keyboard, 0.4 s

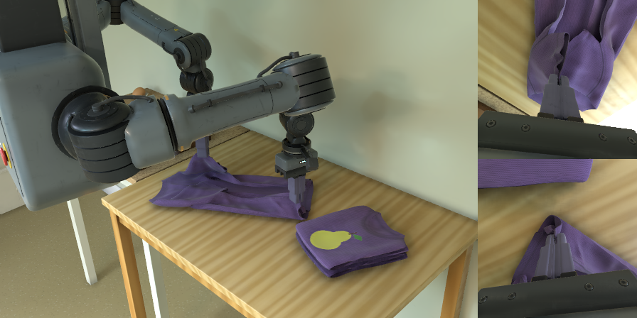R 106 717 1116, -1 100 -4, -88 -2 -48, 3. L -135 669 1289, 0 100 -4, -22 -4 -97, 3. Base. Camera 777, -3 47 88, 100 5 0

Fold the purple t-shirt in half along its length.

R> d11 f2 w10 k3 q14 j1 L> a5 r16 w18 k2 e3 j1
